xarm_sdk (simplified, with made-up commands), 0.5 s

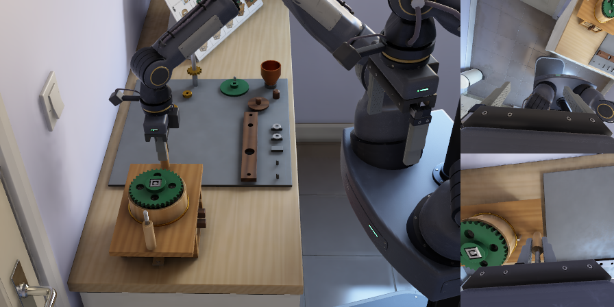R 555 -253 141, 0 0 -100, -30 -95 0, 19. L 268 220 493, 0 0 -100, 0 -100 0, 110. Base. Camera 653 864 1070, -17 -74 -65, -97 25 -4
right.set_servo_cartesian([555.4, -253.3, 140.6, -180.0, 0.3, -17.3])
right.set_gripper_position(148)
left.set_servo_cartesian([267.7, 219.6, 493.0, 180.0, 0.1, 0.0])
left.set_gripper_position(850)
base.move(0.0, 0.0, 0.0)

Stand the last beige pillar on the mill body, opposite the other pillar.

right.set_servo_cartesian([555.1, -253.8, 135.0, -180.0, 0.2, -17.3])
right.set_gripper_position(264)
left.set_servo_cartesian([267.6, 219.7, 492.9, 180.0, 0.0, 0.0])
base.move(-0.1, -0.1, 0.0)
